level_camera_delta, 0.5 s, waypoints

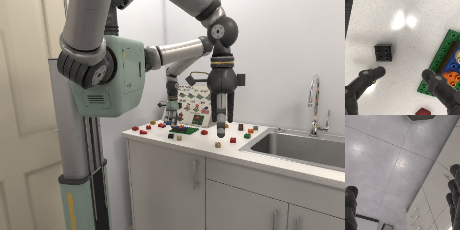R 126 175 662, 0 100 0, 21 0 98, 126, tips 0 -75 145, 23 74 147, 0 74 147, -23 74 147. L -7 390 1510, 0 100 -3, 30 3 95, 52, tips 0 37 145, 23 -102 130, 0 -32 147, -23 -100 131. Base. Camera 468, -1 22 98, 100 3 0

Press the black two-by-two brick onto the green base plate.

R500500500500500500500 L484514473500491500496t500496499i500500499m500500500r500498498 B500500500
